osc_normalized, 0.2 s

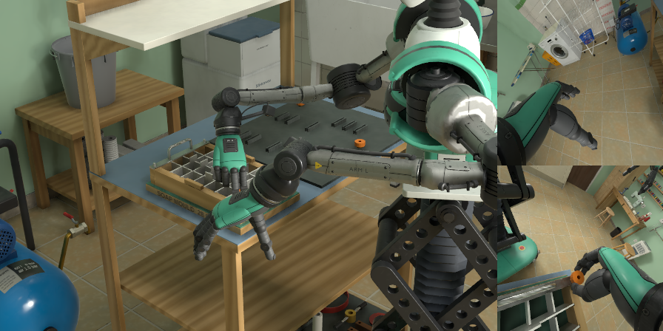R 450 -24 908, 0 0 -100, -30 95 0, 22, tips 15 28 124, 24 66 125, 6 65 125, -10 43 56, -22 42 51. L 336 449 1069, 0 0 -100, -100 0 0, 96, tips 15 12 123, 21 -106 124, 4 -106 125, -13 -107 122, -28 -104 102. Base. Camera 46 1548 1833, 21 -86 -47, -98 -22 -3

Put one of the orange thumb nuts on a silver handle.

[-0.001, 0.000, -0.021, 0.000, 0.000, 0.000, 0.84, 0.000, 0.000, 0.000, 0.000, 0.000, 0.000, 0.000, 0.000, 0.000, 0.000, 0.000, 0.000, 0.000, 0.000, 0.000, 0.000, 0.000, 0.000, 0.000, 0.000, 0.000, -1.00, 0.000, 0.000, 0.000, 0.000, 0.000, 0.000, 0.000, 0.000, 0.000, 0.000, 0.000, 0.000, 0.000, 0.000, 0.000, 0.000, 0.000, 0.000]
